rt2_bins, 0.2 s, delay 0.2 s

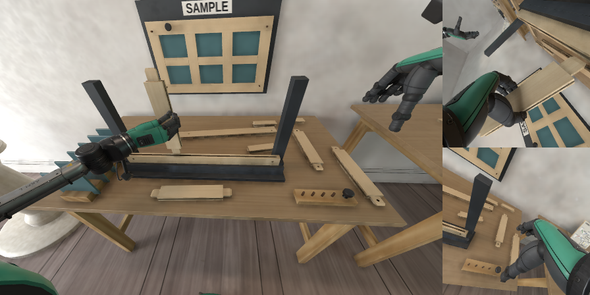R 526 -258 1101, 8 5 -100, 100 -6 7, 96, tips 15 -12 123, 21 106 124, 4 106 125, -13 107 122, -28 104 102. L 556 302 1004, 99 14 1, -14 99 1, 46, tips 15 -15 124, 21 -76 125, 4 -76 126, -12 -77 122, -27 -72 109. Base. Head 12 31. Camera 164 19 1261, 74 18 -65, 20 -98 -4

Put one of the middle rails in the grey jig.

0 128 128 128 128 128 128 0 128 128 128 128 128 128 128 128 128 128 128 128 128 128 128 129 128 127 128 128 128 170 128 128 128 128 128 128 128 128 128 128 128 128 128 128 128 128 128 128 128 128
